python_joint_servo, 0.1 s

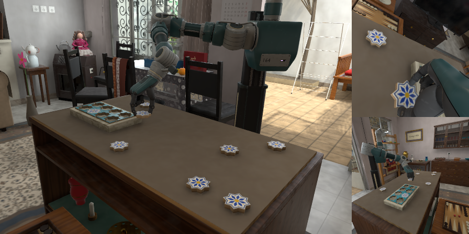R joints 65 109 -86 116 -132 64 -89, 334 -568 902, 0 0 -100, 40 -92 0, 30, tips 15 15 125, 15 75 125, 7 45 63, -10 42 56, -22 42 51. Torso joints 669. Base. Camera 1310 -495 1229, -94 5 -33, 5 100 3
arm.servo_j([1.138, 1.897, -1.498, 2.022, -2.299, 1.116, -1.558])
arm.gripper.move(0.030)
arm.move_thumb(0.015, 0.015, 0.125)
arm.move_index(0.015, 0.075, 0.125)
arm.move_middle(0.007, 0.045, 0.063)
arm.move_ring(-0.010, 0.042, 0.056)
arm.move_little(-0.022, 0.042, 0.051)
torso.move(0.669)
base.move(0.000, 0.000, 0.000)

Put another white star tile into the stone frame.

arm.servo_j([1.112, 2.002, -1.538, 1.954, -2.258, 0.962, -1.656])
arm.gripper.move(0.014)
arm.move_thumb(0.016, 0.027, 0.123)
arm.move_index(0.017, 0.062, 0.123)
arm.move_ring(-0.011, 0.042, 0.057)
arm.move_little(-0.021, 0.042, 0.051)
